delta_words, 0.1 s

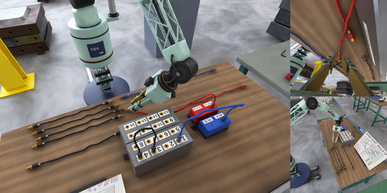R -74 662 552, -61 78 16, -25 0 -97, 30. Base. Camera 721, -2 73 68, 100 3 0

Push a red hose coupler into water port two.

R left 13 down 16 away 3 ccw 1 B500500500
